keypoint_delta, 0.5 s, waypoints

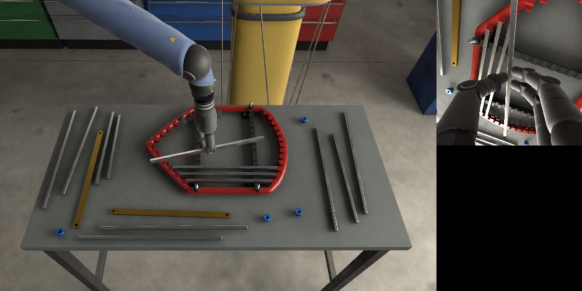R -25 922 665, 4 99 -12, -24 13 96, 4, tips 0 -13 175, 15 13 177, -15 13 178. Base. Camera 1881, 1 81 59, 100 -1 0

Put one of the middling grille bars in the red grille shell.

R557535498486499497498499489t500525486i500478489m500477489 B500500500
